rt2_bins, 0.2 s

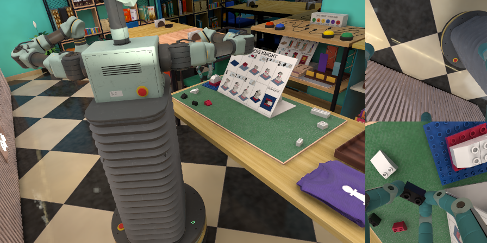R 475 -357 108, -1 0 -100, -19 -98 0, 18, tips 0 -40 146, 5 2 146, -5 2 146. L 343 294 252, 0 0 -100, 0 -100 0, 142, tips 0 82 147, 71 -41 147, -71 -41 147. Base. Camera -985 -262 702, 85 5 -52, 0 -100 -10

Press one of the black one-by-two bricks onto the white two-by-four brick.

0 148 109 133 128 128 75 206 128 128 128 128 128 128 128 128 128 128 128 128 128 128 128 0 128 128 128 128 128 128 128 128 128 128 128 128
